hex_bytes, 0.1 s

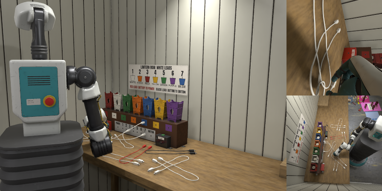R -230 488 1605, 51 77 40, -61 0 79, 11, tips 15 28 124, 15 65 125, 7 43 74, -10 40 66, -21 40 59. Base. Camera 530, 0 14 99, 100 0 0

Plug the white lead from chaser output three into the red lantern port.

78084C7CB7887EC74EE2A800800800800800800800800800800800800800800800800800800
